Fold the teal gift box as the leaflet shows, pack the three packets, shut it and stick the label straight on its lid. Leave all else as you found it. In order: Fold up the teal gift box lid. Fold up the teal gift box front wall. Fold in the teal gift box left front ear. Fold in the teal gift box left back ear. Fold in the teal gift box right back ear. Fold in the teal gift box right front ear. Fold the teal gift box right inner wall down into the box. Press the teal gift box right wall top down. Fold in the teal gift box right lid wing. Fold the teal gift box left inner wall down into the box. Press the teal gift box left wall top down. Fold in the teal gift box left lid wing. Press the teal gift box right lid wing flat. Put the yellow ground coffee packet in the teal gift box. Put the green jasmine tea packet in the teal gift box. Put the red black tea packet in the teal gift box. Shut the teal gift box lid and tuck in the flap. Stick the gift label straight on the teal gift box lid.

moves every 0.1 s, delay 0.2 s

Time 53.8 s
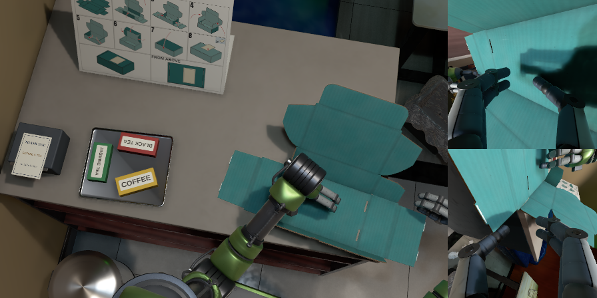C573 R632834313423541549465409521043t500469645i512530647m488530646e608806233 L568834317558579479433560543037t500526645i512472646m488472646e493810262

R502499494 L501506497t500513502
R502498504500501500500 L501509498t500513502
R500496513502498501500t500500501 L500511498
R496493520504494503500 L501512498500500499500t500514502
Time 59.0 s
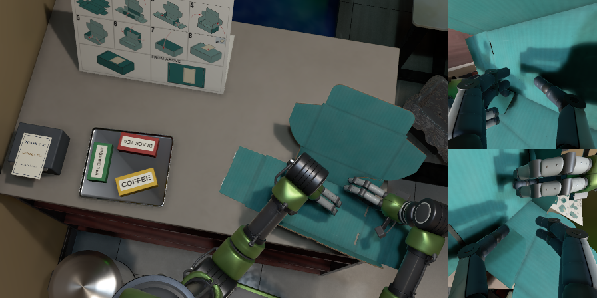C573 R587828324426545550458411518043t500469645i512530647m488530646e588812223 L568834316556579475436560548038t500528645i512472646m488472646e494810263

R533486471506499512500
R539491477505497510500
R541497486503495507500t500501499
R539501491503494504500t500498499i500502500m500502500
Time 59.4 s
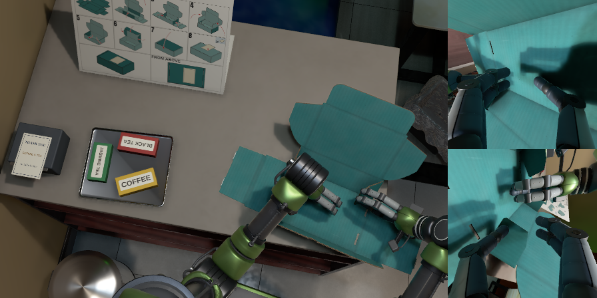C573 R594823315422533553469406513044t500468646i512530647m488530646e588813218 L568834316556579475436560548039t500528645i512472646m488472646e494810263

R531503478507498496500
R522505460511504489500t500498500
R513506444510505482500
R507505439505504480500i500501500
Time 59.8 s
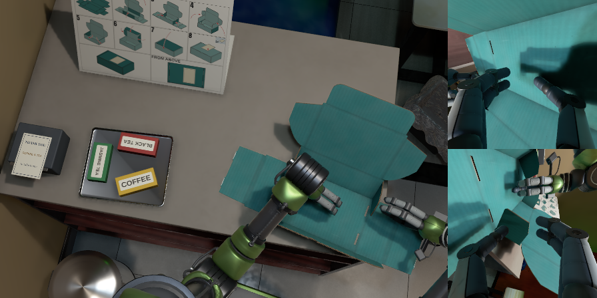C573 R607822309417526550473404507046t500467645i512531647m488531646e593812221 L568834316556579475436560548038t500528645i512472646m488472646e494810263

R499506440497504486500
R492509444491506495500
R485511448487513507500
R480511454486518514500
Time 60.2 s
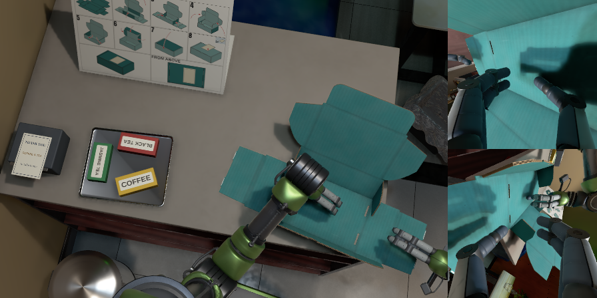C573 R611825287428539557454411503048t500467646i512532647m488532646e577813205 L568834316556579475436560548039t500528645i512472646m488472646e494810263

R480509464489514511500
R483506475493505504500
R489504487
R495502495
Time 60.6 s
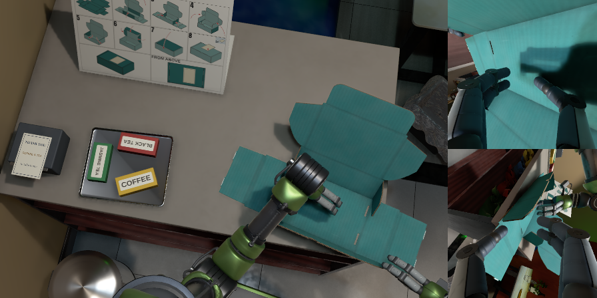C573 R606828273433540563466408521048t500467646i512532647m488532646e566812199 L568834316556579475436560548039t500528645i512472646m488472646e494810263

hold
hold
Lt500530501
hold
hold
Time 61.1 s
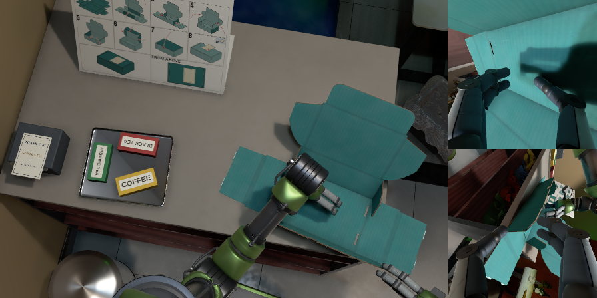C573 R603829270433541562465409523048t500467646i512532647m488532646e563811197 L568834316556579475436560548039t500528645i512472646m488472646e494810263

Lt500530502
R500501502
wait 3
R495501503499500501500 Lt500529502
R490501505497500502500
R486501508496501504500
R485500511496502505500
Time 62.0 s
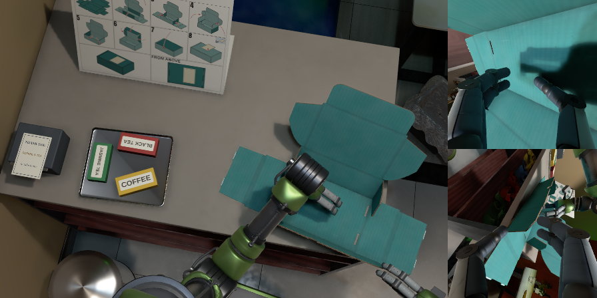C573 R603829270433541561466409524048t500467646i512532647m488532646e563811197 L568834316556579475436560549039t500528645i512472646m488472646e494810263

R487499512497503506500
R491498513498503505500
R498497514500505504500
R505495516501506502500
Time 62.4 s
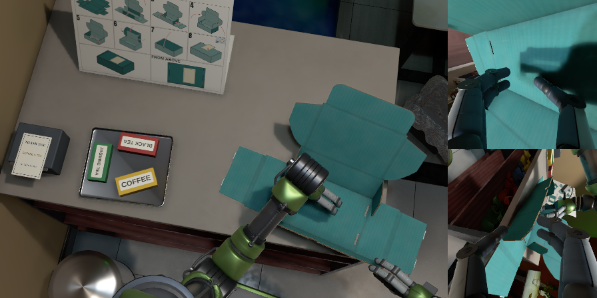C573 R597829273432540561472408529048t500467646i512532647m488532646e564811195 L568834316556579475436560549039t500528645i512472646m488472646e494810263

R508493520502505501500
R508493523501502501500
R505493526501499501500
R502494528501496501500
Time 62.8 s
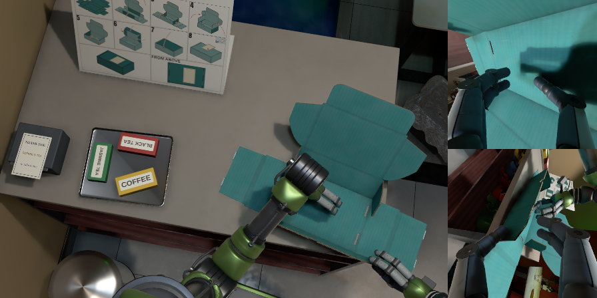C573 R598827279434538565476407529048t500467646i512532647m488532646e567812196 L568834316556579475436560549039t500528645i512472646m488472646e494810263

R496494531501494501500
R490495532500493501500
R483497532499492501500
R477499529498491502500
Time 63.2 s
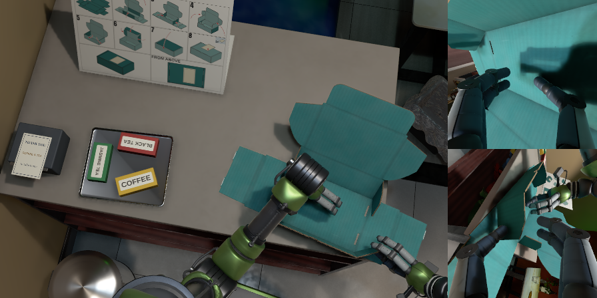C573 R599825287432536563476407527048t500467646i512532647m488532646e573813200 L568834316556579475436560549039t500528645i512472646m488472646e494810263

R471502524498491501500t500501500
R467504518497491499500
R465507510497491498500
R465509503497491497500
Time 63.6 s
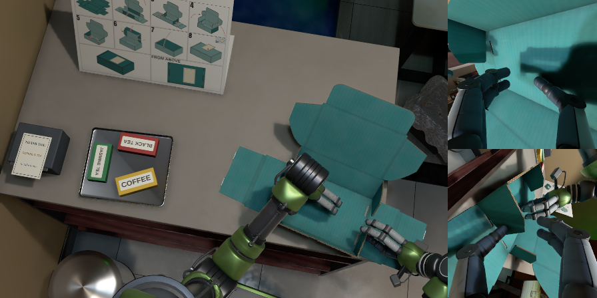C573 R590824297424537554474407527048t500467646i512532647m488532646e580813206 L568834316556579475436560548038t500528645i512472646m488472646e494810263

R469510497497493497500 Lt500529502
R474509494497494497500
R482507493498495498500
R488506494
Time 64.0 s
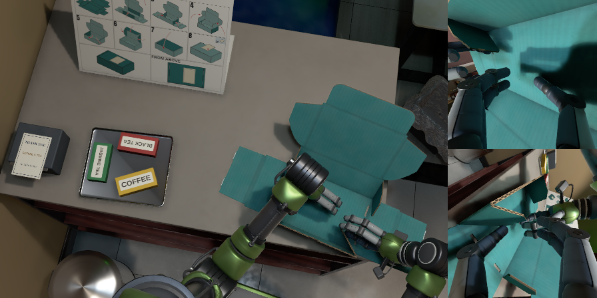C573 R580827298421541546469409527047t500467646i512532647m488532646e580813205 L568834316556579475436560548038t500528645i512472646m488472646e494810263

R493504496499498500500
Rt500499500
hold
hold
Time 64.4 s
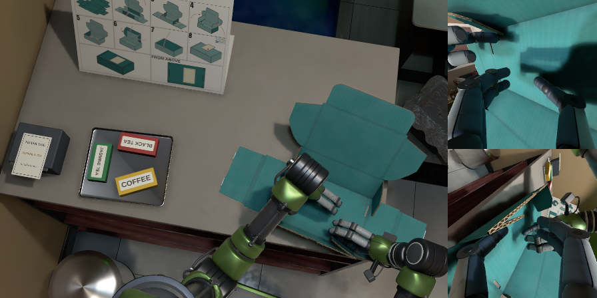C573 R575829296420543542466410527047t500468646i512532647m488532646e579813203 L568834316556579475436560548038t500528645i512472646m488472646e494810263

R501500502
R506497505501502501500
R513493508502504502500
R525490508503507503500
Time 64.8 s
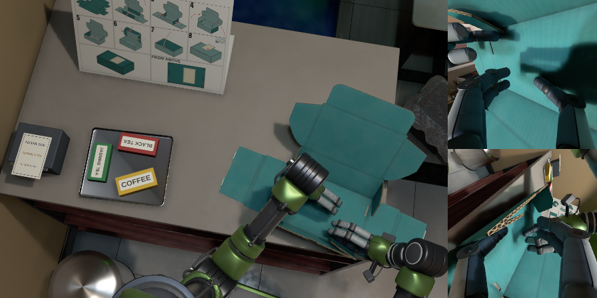C573 R575829296420543542466410527047t500467646i512532647m488532646e579813203 L568834316556579475436560548038t500528645i512472646m488472646e494810263

R536488506504509503500
R542489498504511503500
R543492490504512502500
R537496481503511501500 L500509498
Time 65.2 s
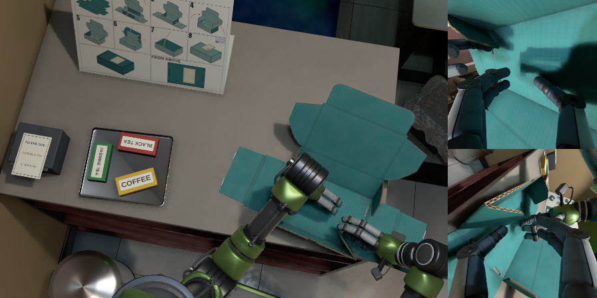C573 R582826298422539548470408527048t500467646i512532647m488532646e579813205 L568834316556579475436560548038t500528645i512472646m488472646e494810263

R532499477503510499500t500496500i500504500m500505500 L500505498
R529501482506508497500t500494500i500506500m500506500 L500501499
R530501490509506495500m500506500 L499498499t500530500i500497500m500497500
R532500497510503494500 L498493500500500498500
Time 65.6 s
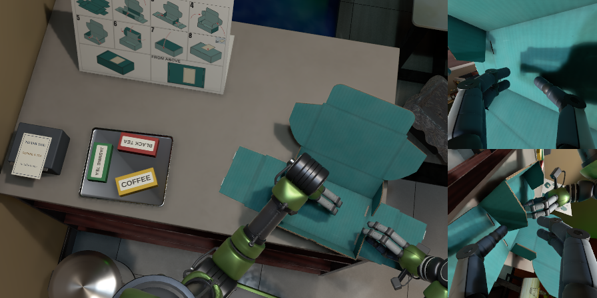C573 R595824293428536559475407526049t500466646i512532647m488532646e577813203 L569833316556579475436560548040t500529645i512472646m488472646e494810263

R534500499508501493500 L497489500501501497500t500529498i500495500m500495500
R535501498505499493500 L496488502500507494500t500532495i500488500m500488500
R535501496503498494500 L496489503500514491500t500535492i500481501m500481501
R535500494502499494500 L495490504501520488500t500536488i500475500m500475500
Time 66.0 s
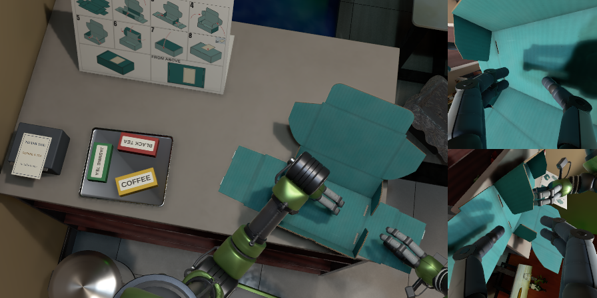C573 R607824291433533566471406518059t500461646i512537647m488538646e576813203 L569830316557578475437561549059t500545647i512469646m488469646e494810263

R535500493502500494500 L494491505502522486500t500536487i500474500m500474500
R533501492502500493500 L493492505503522484500t500527489
R531503492501501493500 L493493506504522483500t500517493
R525504493 L493494506505522482500t500507497
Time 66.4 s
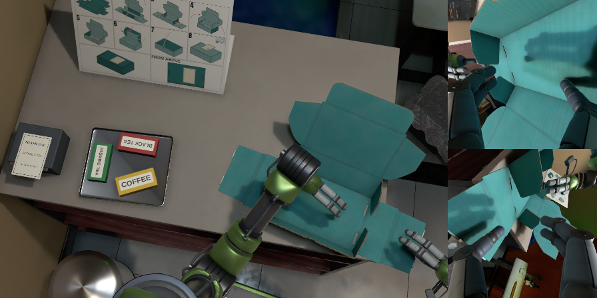C573 R619824289435536567464408514059t500461646i512537647m488538646e581813208 L568826317560572465455566560114t500576640i512445647m488445647e493810265

R520505494499501497500 L493492506506521482500t500499502
R514507495499500500500 L492491505508520481500t500492505
R511509495498500502500 L491490504509518480500t500480509
R507510496498499503500 L490490504510516480500t500480508
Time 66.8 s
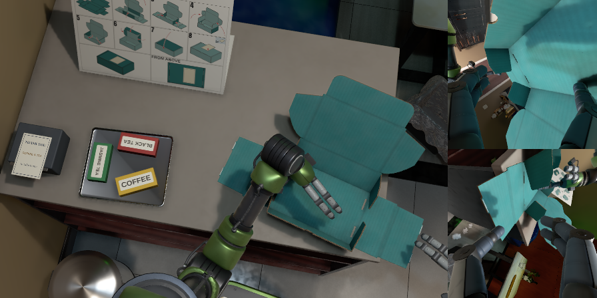C573 R628825287437539567459410514059t500461646i512537647m488538646e585813210 L566823319562563453485568571126t500590635i512435647m488435647e491810266

R505509497497499504500 L489491505511514479500t500484506
L488491505512512479500
R501503499 L486492506513510478500t500496501
L485492506513507477500
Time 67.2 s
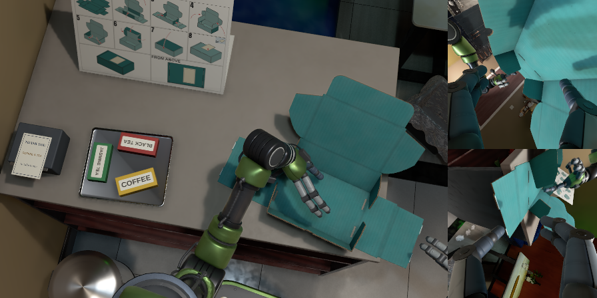C573 R632829286436539566461409515059t500461646i512538647m488538646e588813212 L563820320565554446515560579118t500570645i512435647m488435647e487811265

L483493506514505477500
L482494507514502477500
L480495507514499477500
L479497508513496476500
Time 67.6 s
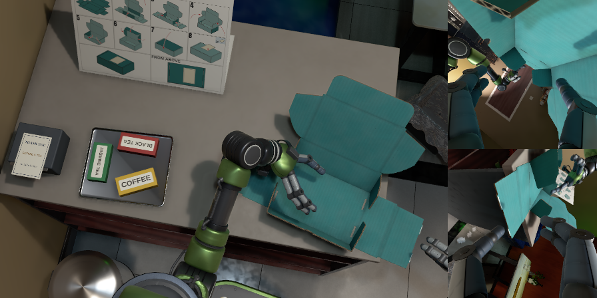C573 R632829286435538565463409517059t500461646i512538647m488538646e589813212 L558817323574543448538537585114t500566646i512435647m488435647e482812259

L478499508511494477500
L481501508507493481500
L485503506503494486500
L491503503501496492500
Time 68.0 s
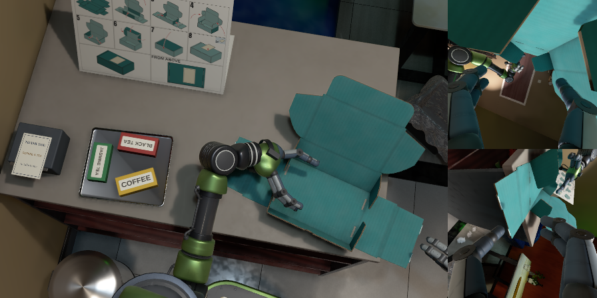C573 R632829286435539565463409517059t500461646i512538647m488538646e589813212 L552815326584531455542515589114t500566646i512435647m488435647e479813252

hold
hold
hold
hold
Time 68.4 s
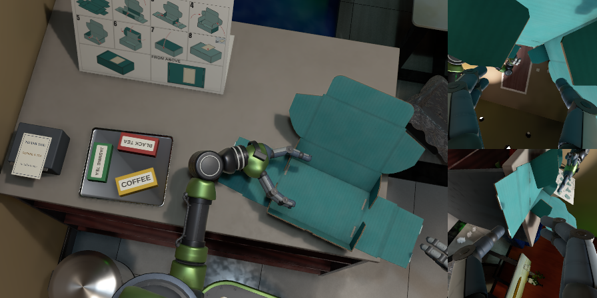C573 R632829286435539565463409517059t500461646i512538647m488538646e589813212 L548816327590521461538507592114t500566646i512435647m488435647e478813248

hold
R499499499
R499499498 L500500498
hold
R499499498
L500499499
hold
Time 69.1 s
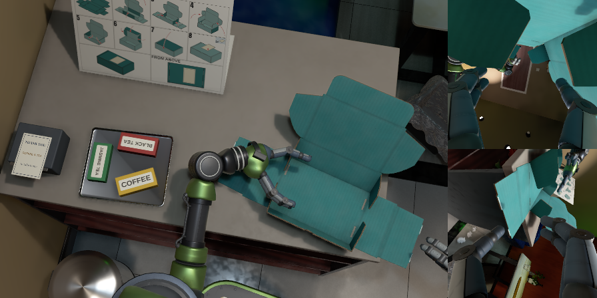C573 R632829286435539565463409517059t500461646i512538647m488538646e588813212 L549816327590521461538508592114t500566646i512435647m488435647e478813248

hold
L499499505500501500500
L498499511500502499500
L498501515
L498503515501502500500
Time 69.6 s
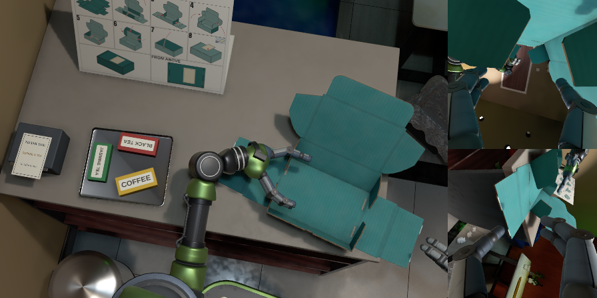C573 R632829285435539565463409517059t500461646i512538647m488538646e588813212 L549816328589521460539508592114t500566646i512435647m488435647e478813250

L499505510
L499507505
L499509500
L499510499t500497500i500502500m500502500
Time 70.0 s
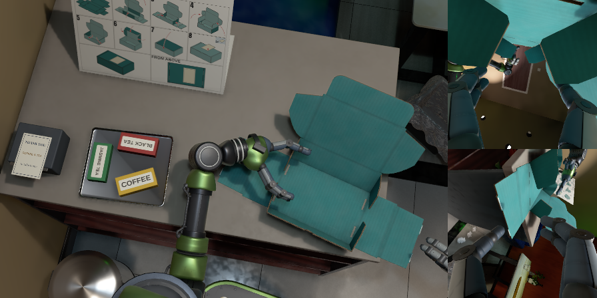C573 R632829286435539565463409517059t500461646i512538647m488538646e588813212 L548817333589521459541507591114t500566646i512435647m488435647e479813255

L500508499t500494501i500505501m500505501
L500507499499500500500t500486502i500511502m500511502
Lt500478502i500517502m500517502
L500505498t500474500i500520501m500520501
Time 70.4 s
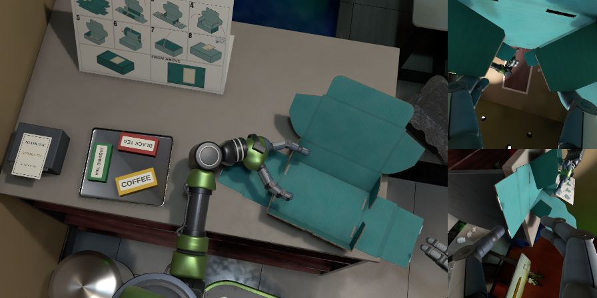C573 R632829285435539565463409517059t500461646i512538647m488538646e588813212 L548820333589521459541507591110t500564646i512437647m488437647e479813255

L501504498t500479499i500518500m500518500
Lt500485497i500514498m500514498
L501502498t500499499i500503499m500503499
Lt500506499i500496499m500496499
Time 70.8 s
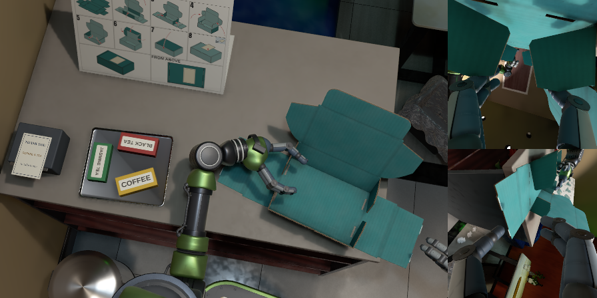C573 R632829285435539565463409517059t500461646i512538647m488538646e588813212 L548821333588521458541507591064t500538647i512457649m488457649e479813255

L501502498t500511501i500492500m500492500
L501502498501499499500t500505500i500498500m500499500
Lt500510499i500493499m500494499
L500502497t500506499i500496499m500498499
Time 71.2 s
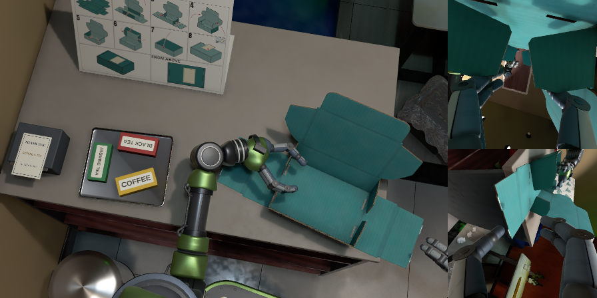C573 R632829285435539565463409517059t500461646i512538647m488538646e588813212 L549821332588521458541508591062t500538646i512460647m488459647e479813255

L501503497t500508499i500493499m500496499
Lt500502500i500497499m500501500
L501504497501500500500m500501500
L501504496t500496500i500501500m500504500
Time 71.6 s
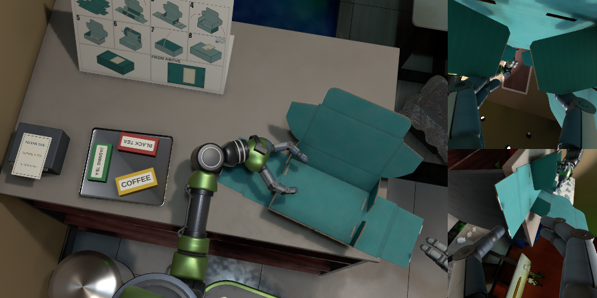C573 R632829285435539565463409517059t500461646i512538647m488538646e588813212 L549821332589521459540507591075t500548645i512456647m488455647e479813254

L501504496501499500500t500494500i500504500m500504500
L501505496t500484499i500511499m500511499
L501505496t500475496i500518498m500518498
L502505495501499499500t500473495i500519497m500521497
